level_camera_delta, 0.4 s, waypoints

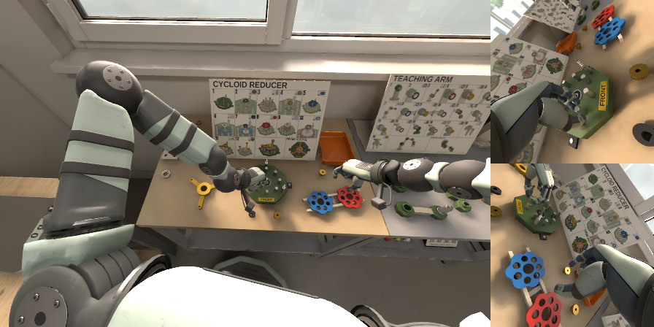R 304 515 271, 0 100 1, -54 -1 84, 26, tips 13 12 105, 12 66 105, 5 36 62, -9 34 56. L 40 591 292, 6 100 3, -73 6 -68, 19, tips 13 -24 104, 20 -55 106, 6 -55 105, -8 -34 55. Base. Head 12 56. Camera 636, 0 83 55, 100 0 0

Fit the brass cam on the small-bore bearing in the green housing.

R500500500500500500501t500499500i500500500m500500500r500500500 L485449508500503501501t500501500i501500500m500500500r500500499 B500500500
